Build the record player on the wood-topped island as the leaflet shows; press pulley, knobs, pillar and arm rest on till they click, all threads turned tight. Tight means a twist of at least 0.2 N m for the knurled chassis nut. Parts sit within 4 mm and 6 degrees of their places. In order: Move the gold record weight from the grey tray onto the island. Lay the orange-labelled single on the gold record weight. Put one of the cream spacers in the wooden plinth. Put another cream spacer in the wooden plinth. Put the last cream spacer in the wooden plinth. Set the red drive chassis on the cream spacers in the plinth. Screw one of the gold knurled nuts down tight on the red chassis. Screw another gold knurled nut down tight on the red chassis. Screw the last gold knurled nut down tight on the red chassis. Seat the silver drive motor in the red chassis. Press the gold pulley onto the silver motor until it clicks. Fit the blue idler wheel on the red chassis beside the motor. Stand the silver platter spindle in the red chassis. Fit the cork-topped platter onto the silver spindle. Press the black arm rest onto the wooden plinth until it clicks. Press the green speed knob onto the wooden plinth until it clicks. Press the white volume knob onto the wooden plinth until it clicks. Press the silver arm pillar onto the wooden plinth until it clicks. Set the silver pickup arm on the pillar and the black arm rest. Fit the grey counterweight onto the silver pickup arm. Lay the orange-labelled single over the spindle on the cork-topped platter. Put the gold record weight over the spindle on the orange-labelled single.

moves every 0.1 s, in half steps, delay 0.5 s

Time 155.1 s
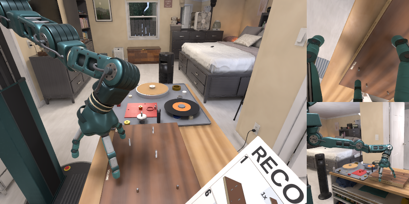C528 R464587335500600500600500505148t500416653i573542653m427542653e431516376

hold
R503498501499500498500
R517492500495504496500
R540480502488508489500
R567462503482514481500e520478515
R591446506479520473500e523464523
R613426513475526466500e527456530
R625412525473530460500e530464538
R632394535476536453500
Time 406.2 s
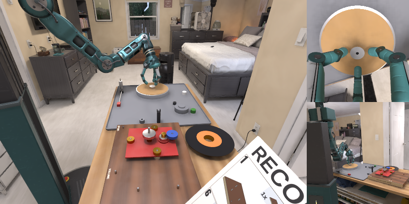C528 R498587479500600500435500576050t500467653i529517652m472516653e436553458

hold
hold
Rt500502500i498499500m502499500
Rt500505500i496498500m504498500
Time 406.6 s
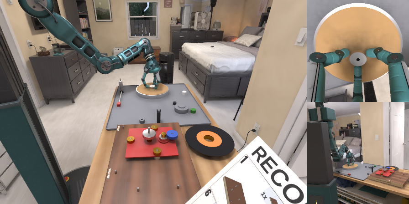C528 R498594479500600500435500576041t500470652i525514652m476514651e434554457

Rt500505500
Rt500505500i496498500m504498500
Rt500505500i496498500m504498500
Rt500501500i499500500m501500500
Rt500510496i487492494m513492494
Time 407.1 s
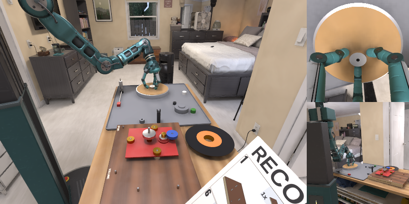C528 R498594479500600500435500576042t500470652i525514652m475515652e434554457

Rt500521490i474485485m526485485
R500496500t500528484i466481476m534480476
R501472497
R503446491i468482477
R510434472
R511438449t500526486
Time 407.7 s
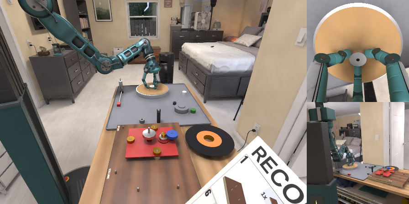C528 R498594479500600500435500576035t500475653i522513653m477513653e434554457

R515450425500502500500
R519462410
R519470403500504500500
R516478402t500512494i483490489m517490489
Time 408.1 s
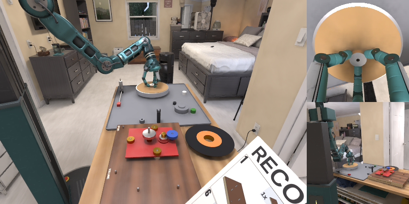C528 R498590479500600500435500576030t500477651i520512652m479512652e435554457

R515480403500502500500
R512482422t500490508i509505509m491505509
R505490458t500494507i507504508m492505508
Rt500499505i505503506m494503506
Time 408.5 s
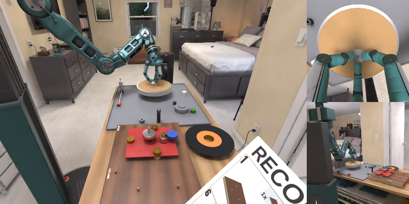C528 R501580465500600500436500577000t500492645i505503643m495503643e438553451

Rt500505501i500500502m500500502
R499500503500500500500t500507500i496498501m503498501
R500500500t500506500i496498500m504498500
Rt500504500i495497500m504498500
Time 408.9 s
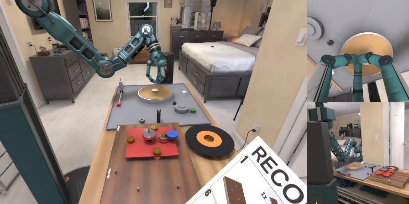C528 R504575446500600501437500578000t500491648i506504646m494504646e441554442

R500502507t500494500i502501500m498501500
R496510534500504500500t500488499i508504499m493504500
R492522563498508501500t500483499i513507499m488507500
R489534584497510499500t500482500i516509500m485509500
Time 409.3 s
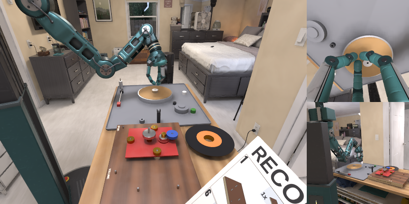C528 R504575445500600500437500578006t500491653i510506653m489506652e441555442

R489542587499510498500t500487500m488507500
R491544566
R495536539500504500500t500497500
R498520516
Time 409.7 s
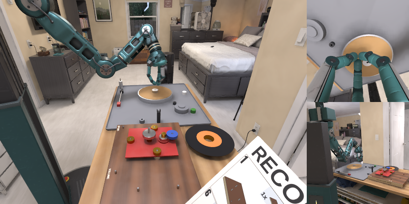C528 R504576447500600501438499578008t500488653i510506653m489506652e441554443

R501506504
hold
hold
R500516500503506501500
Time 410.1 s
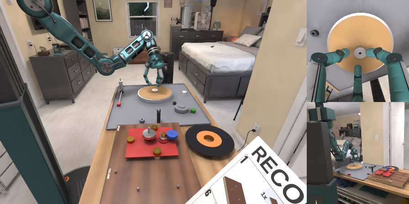C528 R502584463500600499443501582042t500470652i525515653m475515652e438554450

R500532500503510501500
R501536497500508500500
R500530500
R500522500500502500500
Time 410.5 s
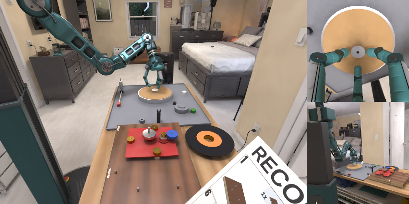C528 R502586465500600499444501583045t500469653i526515653m474515653e438554451

R498512501
R500504500
hold
hold
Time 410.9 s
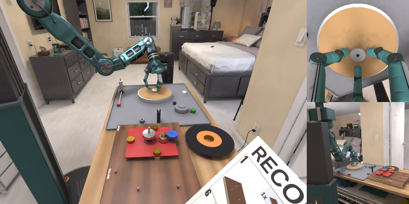C528 R502591465500600500447500585045t500469653i526515653m474515653e437554451

Rt500503500i497498500m503499500
Rt500505500i495497500m504497500
Rt500505500
Rt500505500i495497500m504497500
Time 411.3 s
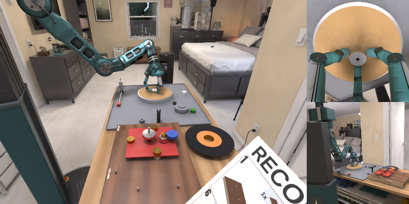C528 R502594465500600500448500586045t500469653i526515653m474515653e437555450

Rt500505500i499499500m504497500
Rt500501500m504497500
Rt500506497i492495496m506496497
Rt500516493i478487489m519489490
Rt500522489i472484483m525486484
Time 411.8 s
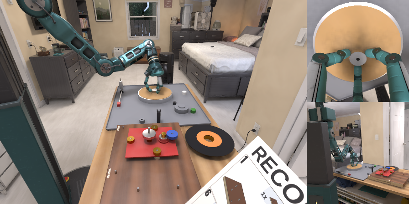C528 R502594465500600500448500585037t500474653i523513653m477513653e437555451

R500496500t500521490i473484484
R500490500t500523488i471483481m527484482
R500480500t500526487i468481479m530483480
R500472500t500528485i465480475m533481477
R500470500
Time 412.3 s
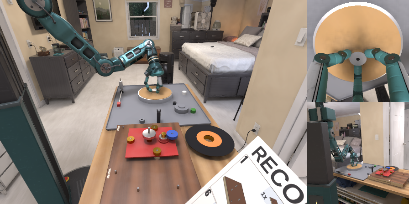C528 R502594465500600500448500585032t500476652i521512653m480512652e437555451

R499468498
R499476498
hold
hold
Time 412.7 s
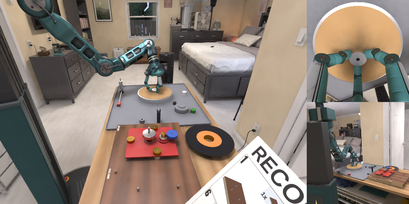C528 R502593465500600500448500585030t500477652i521512652m480511652e437555451

hold
R505484475
R509474446
R512464422500498500500
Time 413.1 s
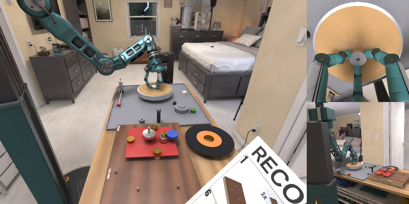C528 R502589465500600500448500585030t500477652i520512652m480511652e438554451

R510462411
R510460407
R510460407
R508460408
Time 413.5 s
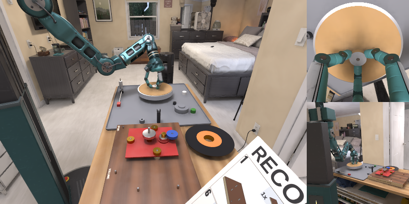C528 R503588464500600500448500585030t500477652i520512652m480511652e438554451

R507460406499498498500
R504464406
R503468404500498500500
R500472403
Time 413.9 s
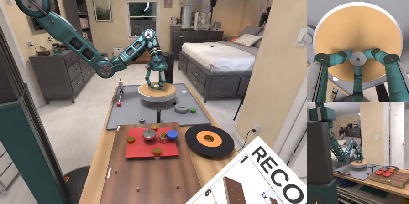C528 R505580444500600501447499585030t500477652i520512652m481511652e440555443

R497474403
R495474402499498498500
R492476402
R492476402
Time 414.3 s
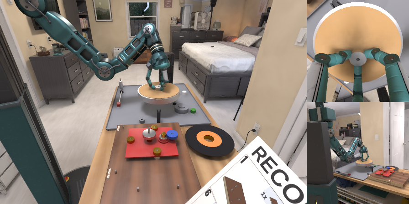C528 R506574427500600500446500584030t500477652i520512652m481511652e443554434

R490476403
R487476402498498501500
R486480404
R483484403
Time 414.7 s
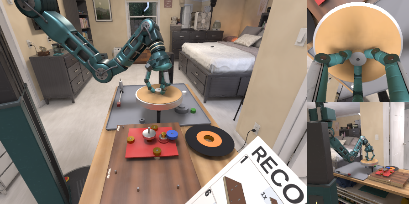C528 R506569407500600501446499584030t500477652i520512652m481511652e445553424

R480488402
R477492402499498498500
R476498407
R478508421
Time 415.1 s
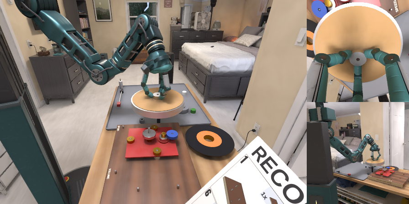C528 R504565386500600500445500583030t500477652i520512652m481511652e446551413

R481518440
R488528465
R494532484
R498524497
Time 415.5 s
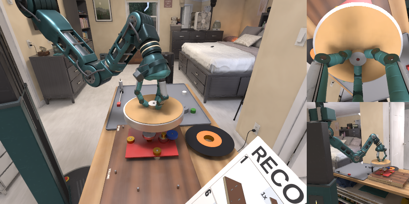C528 R499563364500600500444500583030t500477652i520512652m481511652e445549402

hold
R498496501
R498496501
hold
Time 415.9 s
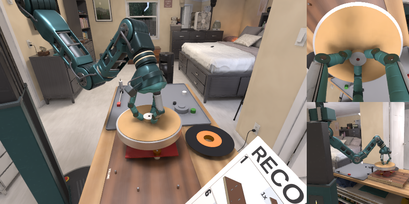C528 R496568353500600500444500583030t500477652i520512652m481511652e441549395

hold
hold
hold
R498494501
R497494502
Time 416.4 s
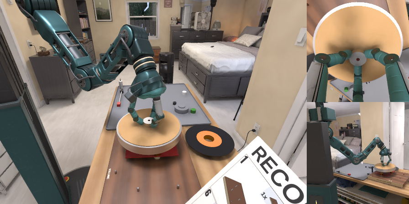C528 R496571352500600500444500583030t500477652i520512652m481511652e439551396

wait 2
R498494501
Ri466479476m533482477
R501494502i466479476m533482477
R505496504i466479476m533482477
R507496507i466479476m533482477
R508496509i466479476m533482477
R510496508i466479476m533482477
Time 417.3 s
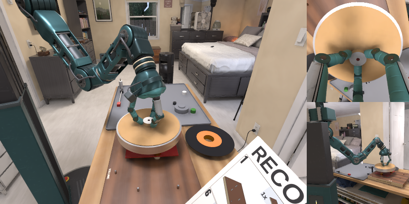C528 R496571353500600500444500583030t500477652i520512652m481511652e439551396

R510496508i466479476m533482477
R510496508i466479476m533482477
R508496509i466479476m533482477
R507496507i466479476m533482477
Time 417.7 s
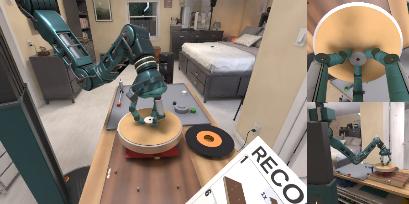C528 R497571353500600500444500583030t500477652i520512652m481511652e440551396

R507496507i466479476m533482477
R509496506i466479476m533482477
R510496508i466479476m533482477
R508496509i466479476m533482477
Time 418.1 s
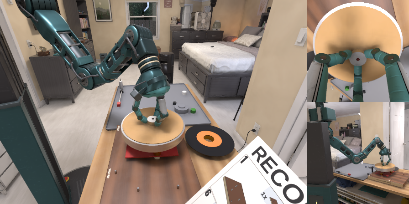C528 R499571355500600500444500583030t500477652i520512652m481511652e441550397

R508496509i466479476m533482477
R507496507i466479476m533482477
R507496507i466479476m533482477
R508496509i466478476m533482477
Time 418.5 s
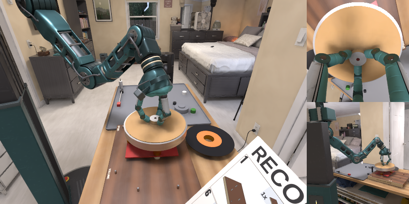C528 R501571356500600500444500583030t500477652i520512652m481511652e442549398

R510496508i466478476m533482477
R510496508i466478476m533482477
R510496508i466478475m533482477
R508496509i466478475m533482477
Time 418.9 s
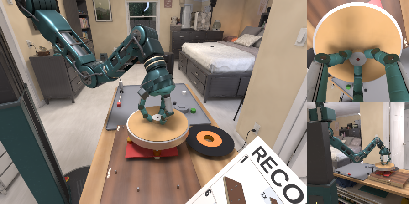C528 R503572358500600500444500583030t500477652i520512652m481511652e443549398

R507496507i466478475m533482477
R507496507i466478475m533482477
R509496506i466478475m533482477
R507496507498500501500i466478475m533482477
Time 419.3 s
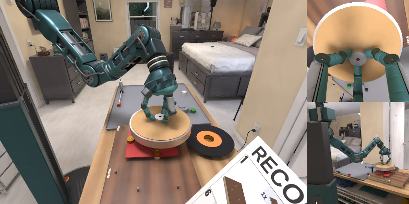C528 R505572359500600500444500583030t500477652i520512652m481511652e444548399

R508496509i466478475m533482477
R508496509i466478475m533482477
R510496508i466478475m533482477
R509496506i466478475m533482477
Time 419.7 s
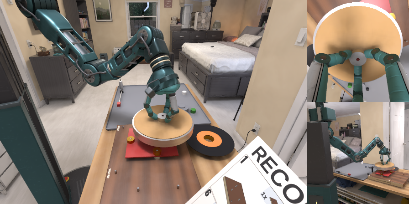C528 R507572361500600500444500583030t500477652i520512652m481511652e445547400

R507496507i466478475m533482477
R507496507i466478475m533482477
R508496509i466478475m533482477
R510496508i466478475m533482477
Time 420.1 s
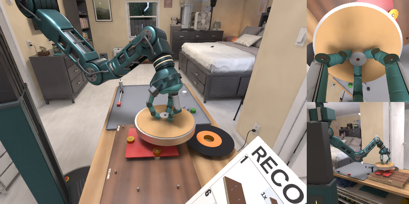C528 R509572362499600499444500583030t500477652i520512652m481511652e447547401

R508496509i466478475m533482477
R505500504i466478475m533482477
R501504502i466478475m533482477
R497508499i466478475m533482477
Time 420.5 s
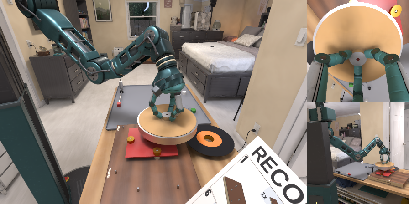C528 R511573363499600499444500583030t500477652i520512652m481511652e448546401

R498508501i467478475m533482477
R498508501i467478476m533482477
R498510501i467478476m533482476
R498512501i467479476m533482476
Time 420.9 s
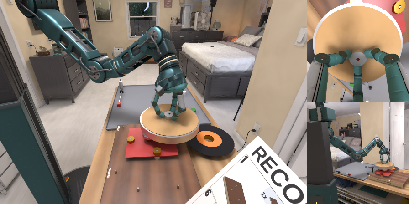C528 R513573364499600499444500583030t500477652i520512652m481511652e449545402

R498512501i468479477m534482476
R498510501i468479478m534482476
R497510499t501529484i469479478m534482476
R499496503500500500500t500517490i470483479m520488485
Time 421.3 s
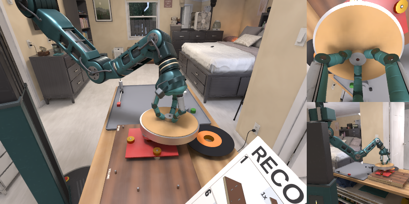C528 R513575364499600499444501583030t500477652i520511652m480511652e448546402

R501492502500500500500t500513493i479488484m516491489
hold
Rt500514492i478487483m518490487
Rt500515492
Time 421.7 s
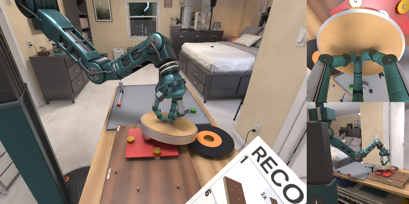C528 R513577364499600498444501583009t500488648i514508650m492505646e448546403

Rt500515491i477487482m519489487
R500504500t500516490m519489486
R500494500t500511494i482490487m514492491
R499474498t500493505i504503505m492505507
